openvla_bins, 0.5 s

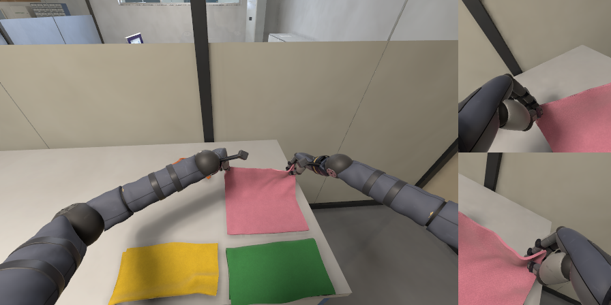R 251 81 748, -26 63 73, -7 -77 64, 0, tips 16 45 122, 27 54 126, 4 54 124, -12 49 122, -28 51 109. L -6 62 722, 26 60 76, 9 77 -63, 0, tips 19 -46 122, 16 -57 125, 4 -53 123, -12 -50 122, -28 -53 109. Base. Head 0 38. Camera 1437, 0 -79 -62

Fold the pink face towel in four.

130 142 105 143 128 129 0 128 128 128 128 128 128 128 128 128 128 128 128 128 128 128 131 147 98 144 127 129 0 128 128 128 128 128 128 128 128 128 128 128 128 128 128 128 128 128 128 128 128
